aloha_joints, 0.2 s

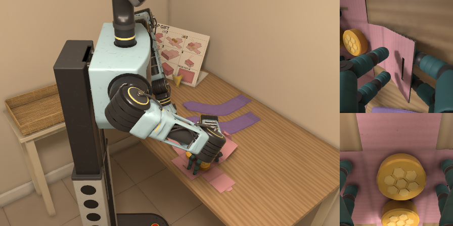R joints 56 -3 -108 68 -118 65 48, 346 72 14, 0 0 -100, -82 -57 0, 110, tips 19 -63 131, 19 63 132, -19 63 132, -19 -63 131. L joints 13 84 -86 126 -7 -18 45, 223 231 54, 30 -42 -86, -50 70 -52, 18, tips 18 17 131, 19 -17 131, -19 -16 131, -19 18 131. Torso joints 824. Base. Camera 140 -907 1032, 4 79 -61, 100 -4 3
[0.226, 1.463, -1.503, 2.201, -0.126, -0.310, 0.792, 0.16, 0.018, 0.017, 0.131, 0.019, -0.017, 0.131, -0.019, -0.016, 0.131, -0.019, 0.018, 0.131, 0.981, -0.052, -1.888, 1.195, -2.061, 1.136, 0.841, 0.99, 0.019, -0.063, 0.131, 0.019, 0.063, 0.132, -0.019, 0.063, 0.132, -0.019, -0.063, 0.131, 0.824, 0.000, 0.000, 0.000]

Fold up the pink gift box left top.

[0.231, 1.479, -1.503, 2.218, -0.108, -0.309, 0.780, 0.09, 0.018, 0.012, 0.131, 0.019, -0.013, 0.131, -0.019, -0.011, 0.131, -0.019, 0.014, 0.131, 0.968, -0.055, -1.895, 1.178, -2.070, 1.118, 0.841, 0.85, 0.019, -0.062, 0.132, 0.019, 0.058, 0.134, -0.019, 0.061, 0.133, -0.019, -0.061, 0.132, 0.823, 0.000, 0.000, 0.000]
